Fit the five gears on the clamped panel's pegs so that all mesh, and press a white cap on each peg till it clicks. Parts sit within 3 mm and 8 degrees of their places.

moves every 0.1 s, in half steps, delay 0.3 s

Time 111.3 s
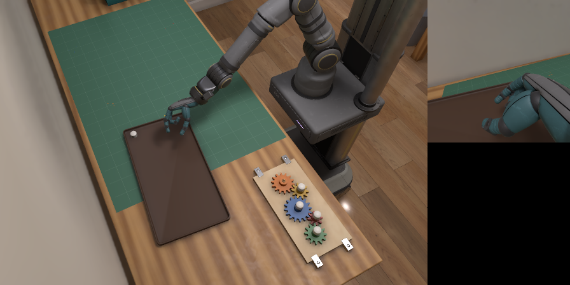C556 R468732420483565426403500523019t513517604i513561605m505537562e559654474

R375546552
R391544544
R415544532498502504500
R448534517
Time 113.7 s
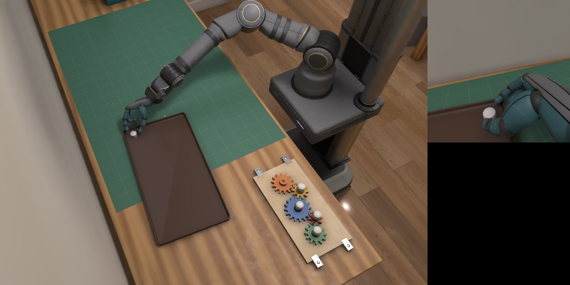C556 R434747430486566426402500519019t513517604i513561605m505537562e530692501

hold
Rt500502500i500498500
Rt500505500i500496500
Ri500496500
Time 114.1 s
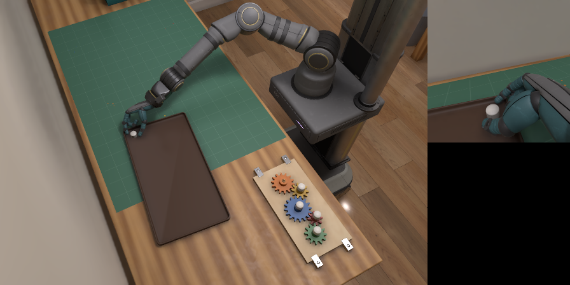C556 R434749429485566426402500520019t513517604i513561605m505537562e529692499

Rt500504500i500496500
Rt500504500i500496500
Rt500504500i500496500
Ri500496500
Rt500499500i500499500
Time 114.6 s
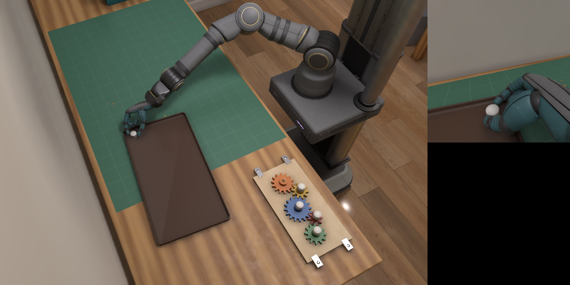C556 R434749429485566426402500520013t513522604i513557605m505537562e529692499

Rt500503499i500496499
Rt501508498i501493498m500500497
hold
Rt500508498i501493498
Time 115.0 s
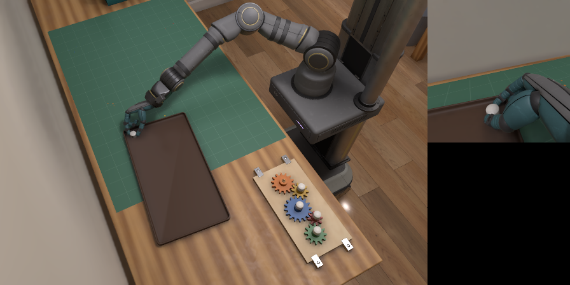C556 R434749429485566426402500520009t513524605i513555606m505537562e529692499

Rm500500497
hold
Rm500500497
hold
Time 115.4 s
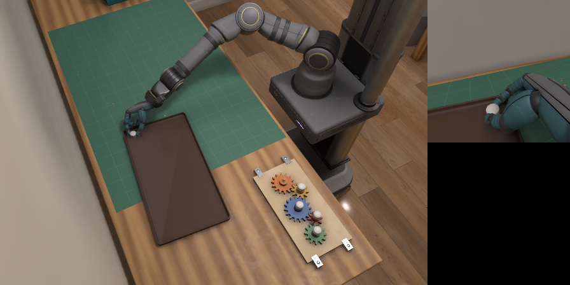C556 R434749429485566426402500520008t513525604i513554605m505537560e529692499

Rt501507498m500500498
hold
Rm500500498
R500498502
hold
